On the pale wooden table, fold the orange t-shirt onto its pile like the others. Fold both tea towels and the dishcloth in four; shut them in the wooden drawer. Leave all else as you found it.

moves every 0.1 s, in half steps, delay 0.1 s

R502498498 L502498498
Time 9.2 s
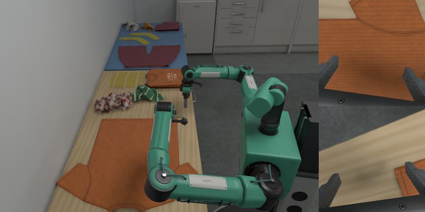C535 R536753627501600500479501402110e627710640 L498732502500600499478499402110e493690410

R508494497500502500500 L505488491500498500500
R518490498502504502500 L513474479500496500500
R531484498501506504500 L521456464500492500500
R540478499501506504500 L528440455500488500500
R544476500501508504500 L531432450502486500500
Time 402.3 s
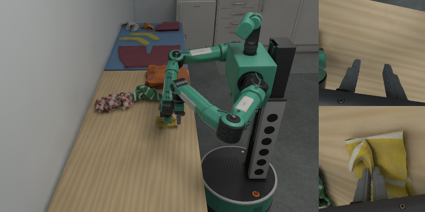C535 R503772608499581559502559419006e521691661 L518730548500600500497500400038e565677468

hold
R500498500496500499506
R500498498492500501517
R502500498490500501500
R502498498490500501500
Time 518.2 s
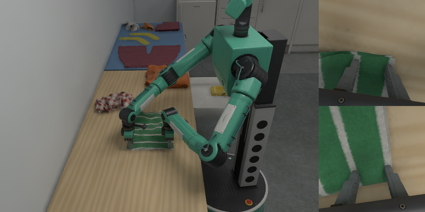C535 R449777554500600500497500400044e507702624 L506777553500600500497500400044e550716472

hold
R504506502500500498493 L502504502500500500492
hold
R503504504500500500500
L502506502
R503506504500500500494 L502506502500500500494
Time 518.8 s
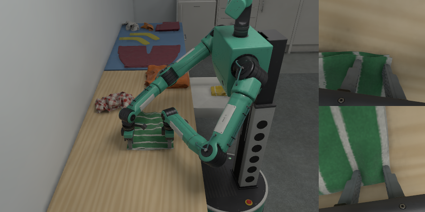C535 R449777554500600499497499400037e507702625 L506777553500600500497500400036e550716472

hold
L502504500
hold
R501506504500500498493 L502506502500500500493
hold
hold
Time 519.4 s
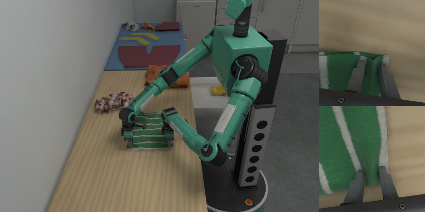C535 R449777554500600499497499400025e507702625 L506777553500600500497500400024e550716472

hold
R503506504500500500493 L502506502500500500493
hold
hold
hold
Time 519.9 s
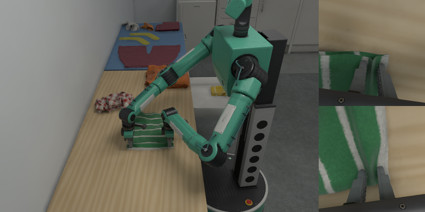C535 R449777554500600499497499400019e507702625 L506777553500600500497500400018e550716472

R503506504500502500493 L502504500500500500494
hold
L502506502
hold
R501506504502500498495 L502506502500500500495
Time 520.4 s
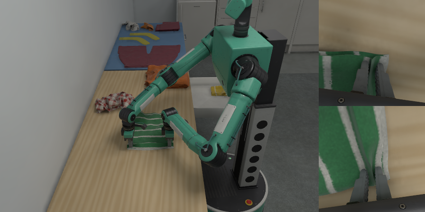C535 R449777554500600499497499400013e507703625 L506777553500600500497500400012e550716472

hold
R503508504500500500503 L502506500500500500503
R503506504
R503506504500500500495 L502506502500500500495
hold
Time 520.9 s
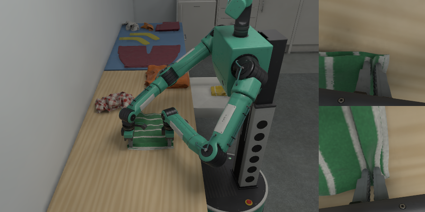C535 R449777554500600499497499400007e507702625 L506777553499600500497500400006e550716472

hold
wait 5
L503500504
L503494510500500498500
L503492523
L502492531
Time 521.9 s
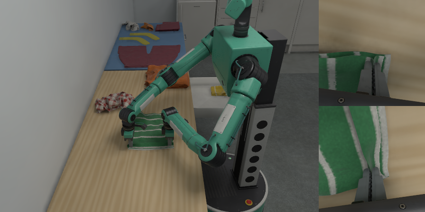C535 R449777554500600499497499400003e507703625 L506776554500600500497500400002e550716472

L504496535
L504498533
L503498527
L504498519
L503498510
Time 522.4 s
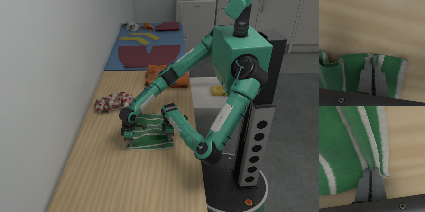C535 R449777554500600499497499400003e507703625 L506775562500600500497500400002e546718478

hold
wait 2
L502498498500500500510
L503498494500500500523
L504496488
L500496484500500500517
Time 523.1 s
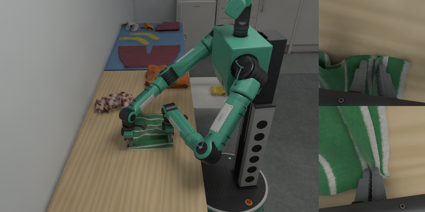C535 R449777554500600499497499400003e507703625 L507775562500600500497500400025e546719478

L500496482
L500496484500500500507
L500496488
L501496492
hold
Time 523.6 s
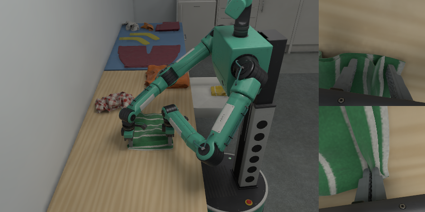C535 R449777554500600499497499400003e507703625 L507774558500600500497500400050e548717475

L500500500
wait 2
L502498502
hold
L500498500500500500503
L499498496504500501500
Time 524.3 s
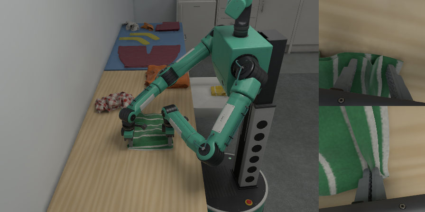C535 R449777554500600499497499400003e507703625 L507774557500600500497500400050e548716474

L497498492506500501500
L497498490508500501500
L499498492
hold
hold
